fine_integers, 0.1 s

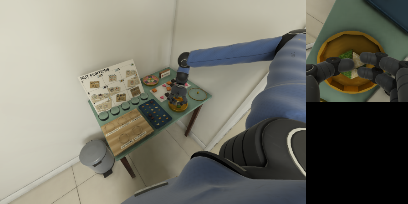R 588 -502 837, -1 1 -100, 79 61 0, 7, tips 0 -16 159, 15 14 161, -15 12 161. Base. Camera 125 -46 1539, 59 -32 -74, -47 -88 0
58813,-50207,83707,-13865,-28074,-38,665,0,-1647,15920,1517,1376,16075,-1517,1159,16052,0,0,0

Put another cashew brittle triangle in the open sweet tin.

58729,-50210,82740,-13859,-28070,-37,0,0,-1255,15741,1517,911,15819,-1517,1056,16033,7,2,3
